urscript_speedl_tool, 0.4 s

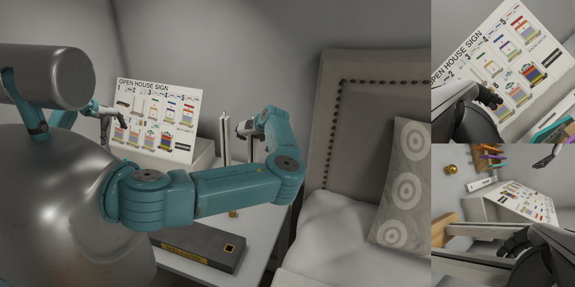R 99 643 994, 27 77 58, -91 0 42, 48, tips 15 16 124, 24 78 125, 6 78 125. L -409 617 1023, 0 100 0, -42 0 -91, 96, tips 15 12 123, 21 -106 124, 4 -106 125. Base. Camera 1613, -3 55 83, 100 6 0

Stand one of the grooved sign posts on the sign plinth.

speedl(in_tool([0.000, 0.000, 0.000, 0.00, 0.00, 0.00]), a=5) # right
rq_move(163) # right
set_thumb([0.000, 0.012, 0.000]) # right
set_index([0.000, -0.016, 0.000]) # right
set_middle([0.000, -0.017, 0.000]) # right
speedl(in_tool([0.000, 0.000, 0.000, 0.00, 0.00, 0.00]), a=5) # left
rq_move(0) # left
set_thumb([0.000, 0.000, 0.000]) # left
set_index([0.000, 0.000, 0.000]) # left
set_middle([0.000, 0.000, 0.000]) # left
set_base([0.000, 0.000, 0.000])
